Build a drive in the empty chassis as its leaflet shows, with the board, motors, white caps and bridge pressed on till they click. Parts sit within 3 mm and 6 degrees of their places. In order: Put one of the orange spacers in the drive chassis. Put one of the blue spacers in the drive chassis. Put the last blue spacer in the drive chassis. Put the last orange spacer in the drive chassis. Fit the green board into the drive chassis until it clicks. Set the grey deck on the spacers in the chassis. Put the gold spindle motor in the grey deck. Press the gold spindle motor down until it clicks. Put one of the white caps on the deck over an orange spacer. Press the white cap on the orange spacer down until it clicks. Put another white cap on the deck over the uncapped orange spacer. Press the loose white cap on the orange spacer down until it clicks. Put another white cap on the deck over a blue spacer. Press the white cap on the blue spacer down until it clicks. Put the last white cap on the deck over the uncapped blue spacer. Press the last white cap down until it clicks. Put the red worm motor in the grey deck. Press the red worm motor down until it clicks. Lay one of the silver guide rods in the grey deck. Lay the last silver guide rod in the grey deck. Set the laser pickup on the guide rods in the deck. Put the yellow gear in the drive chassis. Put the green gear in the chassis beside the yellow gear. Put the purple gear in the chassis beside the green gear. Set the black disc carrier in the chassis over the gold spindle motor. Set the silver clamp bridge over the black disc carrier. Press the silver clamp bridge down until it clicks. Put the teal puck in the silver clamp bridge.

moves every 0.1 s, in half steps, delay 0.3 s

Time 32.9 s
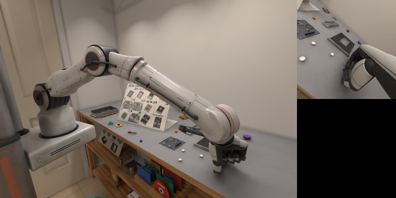C513 R564604376504600506564493576000t524551655i526580658m509562605r486557594l469555585e460497384

Rr500500496l500501497
Rt501503499m500500496r500501496l500501497
R498492501m500501497l500501497
R498476501r499502498
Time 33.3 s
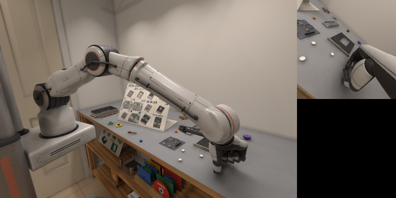C513 R564604376504600506564493576000t524551654i526580657m509562599r486557588l470557580e460497384

R497454505
R493434511l501499500
R482420524m500500501r500500501l501499501
R470408540500502500500
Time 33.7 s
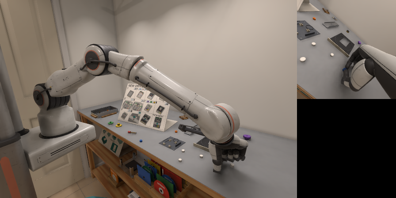C513 R563603377504600506564493576000t525552655i526579657m509563595r486558584l469558576e460496384

R458406558r500500501l501500501
R449412570
R442426579501502502500
R437438584t500503499
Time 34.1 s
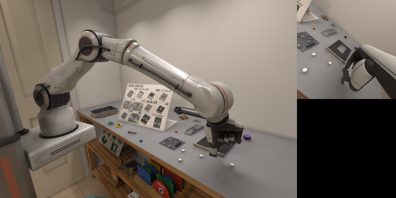C513 R560587381505600506565492576000t525552655i526579657m509563595r486559585l469557577e454482389

R434446587i501497499r500500499
R432450589501502502500m500500499l500500499
R431456593
R429462592i500496498r500501499
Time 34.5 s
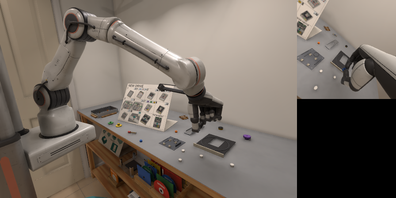C513 R548570397505600506566492575000t525552655i526579657m509563595r486559585l470557577e440463399

R428466594500502502500
R426468594
R424472595502502500500
R427476592
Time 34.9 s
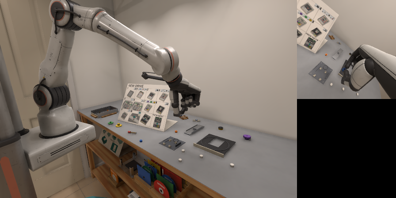C513 R533561417505600506567492574000t524552655i526579657m509563594r486559584l469557576e424450409

R425478591501502502500
R425480593
R425484593501502502500
R423486593
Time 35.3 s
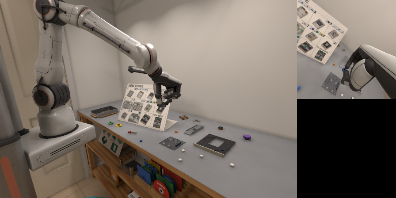C513 R517555436506600505568492572000t524552655i526579657m509563594r486560584l469557576e405443418

R421488592502502500500
R421490590
R424492589502502500500
R426494585
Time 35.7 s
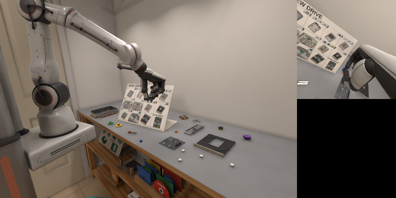C513 R500552456505600505570493571000t524552655i526579657m509563594r486560584l469557576e387441420

R430496580
R438496570502502500500
R446498561
R450498556
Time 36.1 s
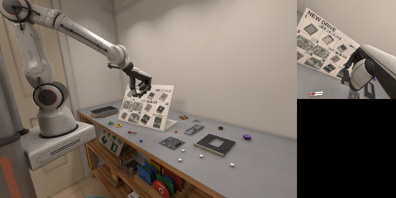C513 R483550475505600505571493570000t524552655i526579657m509563594r486560584l469557576e373442416

R455500551
R458500548
R458500546503502503500
R459500544
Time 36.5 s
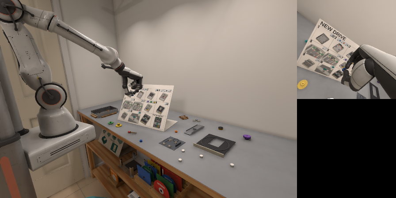C513 R471550489506600504572493569000t524552655i526579657m509563594r486560584l469557576e369443410

R461502542502502500500
R461502542
R459504544
R456506545
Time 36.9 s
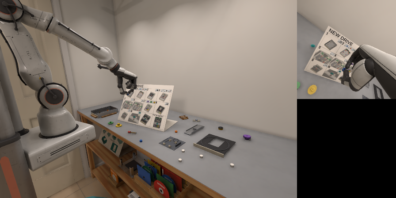C513 R463551497505600505573493568000t524552655i526579657m509563594r486560584l469557576e370444406

R454506549
R449506552501502502500
R441510558
R435514567502502500500
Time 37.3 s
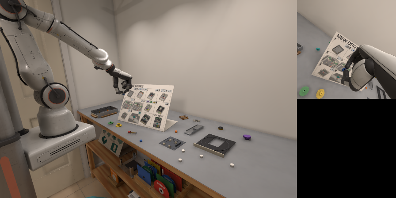C513 R453552507505600505573493568000t524552655i526579657m509563594r486560584l469557576e374443404

R427518575
R421520580501502502500
R418522579
R415526581501502502500
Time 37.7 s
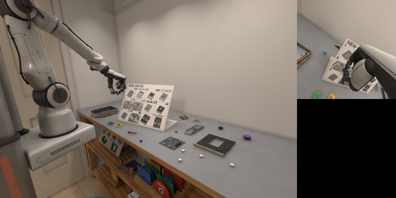C513 R441554520506600505574493567000t524552655i526579657m509563594r486560584l469557576e381442408

R418530579
R418534579501502502500
R418538577501502502500
R421542574502502500500
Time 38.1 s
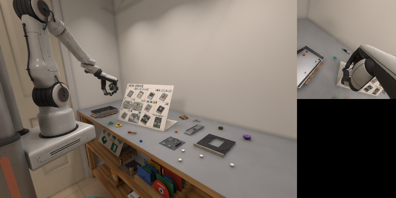C513 R423558537506600504576493565000t524552655i526579657m509563594r486560584l469557576e386441423

R421550572
R424558570501502502500
R431566564
R440576556
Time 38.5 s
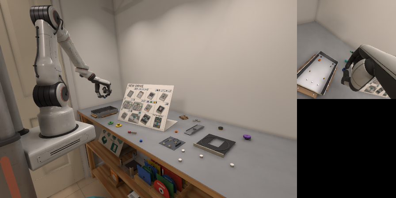C513 R405567554506600504577493564000t524552655i526579657m509563594r486560584l469557576e385444443

R451582544
R468576530502500500500
R484562515
R495546505
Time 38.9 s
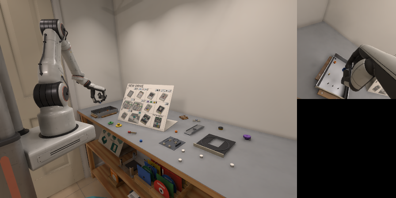C513 R389581568506600503578493563000t524552655i526579657m509563594r486560584l469557576e378453464

R500528498
Rt500503499
R503500497i501497499m500500501
Rr500499501l501500501
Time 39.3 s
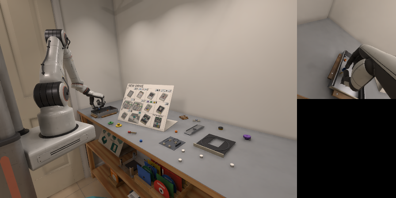C513 R384595573506600503578493562000t524552655i526579657m509563594r486560584l469557576e374461475

Rm500500502
R501498496501502502500i500497498
R504500491503502507500
R505504489504502507500
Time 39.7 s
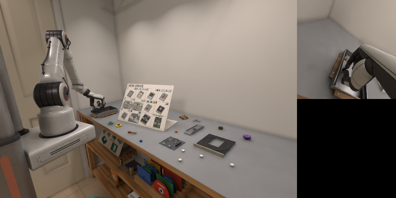C513 R384597573506600504578493562000t524552655i526579657m509563595r486559584l469557576e374461476

R504506493503500503500
R500506498
R500506498
R500506498
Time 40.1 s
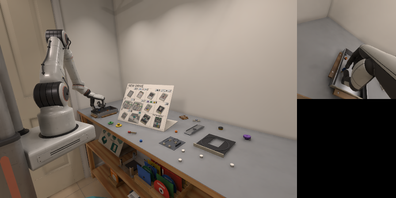C513 R385598572503600505579494562000t524552655i526579657m509563596r486559585l470557577e375461475

R500506498
R500504498
hold
hold
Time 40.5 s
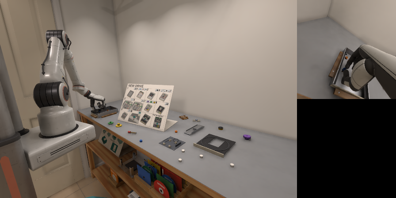C513 R385600572502600506579494562000t524552655i526579657m509563596r486559585l470557577e375461476

hold
Rt500501499i500499499
Rt500499500i500499500
Ri500501500
Rt500498500i500502500
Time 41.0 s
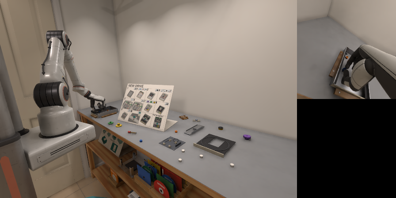C513 R385601572502600506578494562000t524552655i526579657m509563596r486559585l470557577e374462476

Rt500496500i499506500m500500502r500500502l500499502
Rt500497500m500500503r500500503l500498503
Rm500500503l501498504
Rt501500500m499500503r500500503l501499503
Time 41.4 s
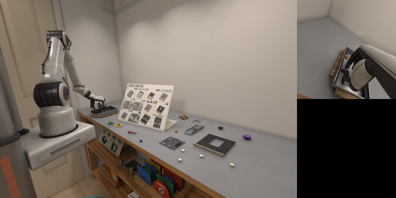C513 R385601572502600506578494562000t524551655i526580657m509563596r486559585l470557577e374462476

Ri500500499m499500503r500500503l501500503
Rm500500503r500500503
Rm500500503r500500503l500500502
Rm500500503r500499502l500500502
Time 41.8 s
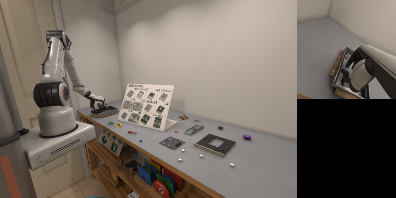C513 R385601572502600506578494562005t524548655i525585657m509562600r486559589l470555581e374462476

Rm500500503
R502490499t500498500i500502500r500499501
R503476497
R506456493
R511438490
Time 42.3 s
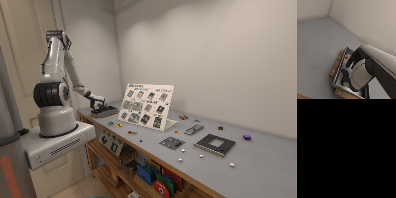C513 R385600572502600506578494562004t525548655i525586656m509562605r486558593l470555585e374462476

R521420482500498500500
R536406469498496500500
R553406457498494500500
R566414448500492500500
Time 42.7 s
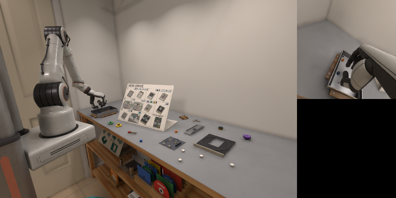C513 R386590571502600507578494562007t524546655i525587657m509562606r486557593l470555585e376457471

R574424439500492500500
R577434434498492500500
R578444430498492500500
R581452427498492500500
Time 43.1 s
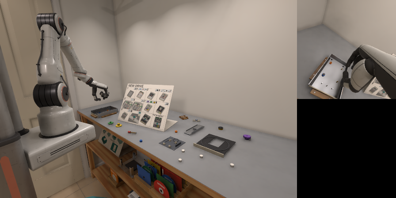C513 R398571561502600507575494566007t524546655i525587657m509562606r486557593l470555585e382447453

R582460423498492500500
R583466419499492498500
R579472420499492498500
R569478424499492498500
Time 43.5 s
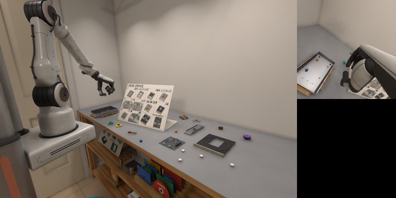C513 R415560547501600507570494571007t525546655i525587657m509562606r486557593l470555585e387442432

R561484432499494498500
R551490440498494500500
R543492447498494500500
R538492453499496498500
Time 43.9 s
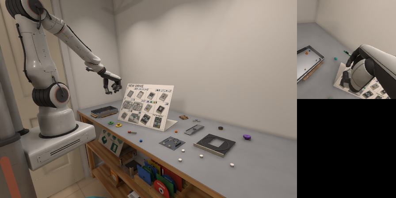C513 R430555532502600507566494575007t524546655i525587657m509562606r486557593l470555585e384441414

R533496456499496498500
R532498460498496500500
R530498460498496500500
R528498461498496500500
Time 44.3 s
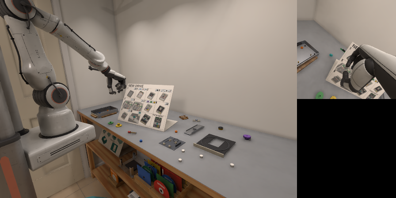C513 R440553520502600507563493578007t524546655i525587657m509562606r486557593l470555585e379442407

R528498461500496498500
R528500461500496498500
R528504459498496500500
R529504457498496500500
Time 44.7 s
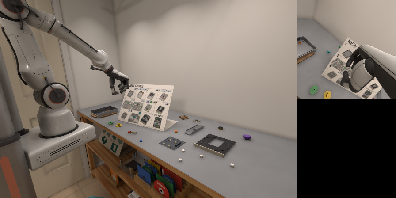C513 R445553512501600507561494579007t524546655i525587657m509562606r486557593l470555585e375443405

R529504455498496500500
R530504452498496500500
R531506448498494500500
R532508444498494500500
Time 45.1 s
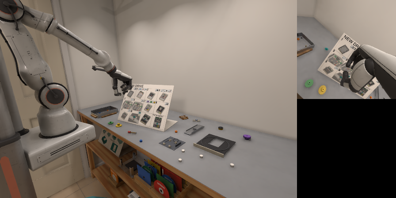C513 R452553503502600508558493581007t525546655i525587657m509562606r486557593l470555585e371444405

R536512436498494500500
R537516431498494500500
R538520425498492500500
R540524419498492500500
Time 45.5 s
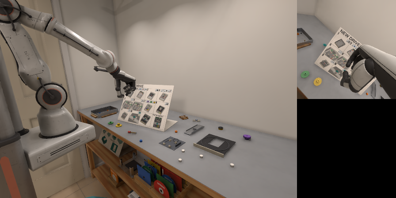C513 R459554492501600508554493584007t525546655i525587657m509562606r486557593l470555585e368444408

R542530409498492500500
R541536405498492500500
R540546401496490499500
R540556401496490499500
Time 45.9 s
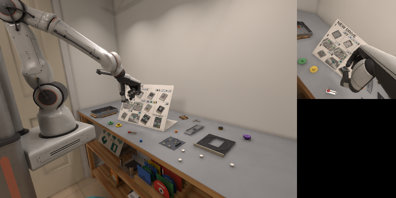C513 R467558476502600509550492586007t525546655i525587657m509562606r486557593l470555585e370443415

R535564405496492499500
R532574409496492499500
R527584420496492501500
R520594431496494501500
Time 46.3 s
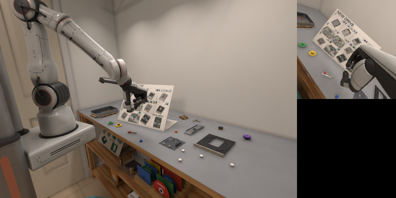C513 R477568455502600509544491589007t524546655i525587657m509562606r486557593l470555585e384441420

R514596448496496499500
R508586467496496499500
R504570484
R501550494
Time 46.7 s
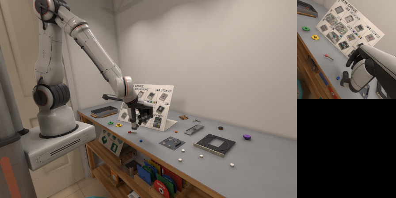C513 R482587438502600509540491591007t524546655i525587657m509562606r486557593l470555585e408444415

R498530500
hold
R498502501
hold
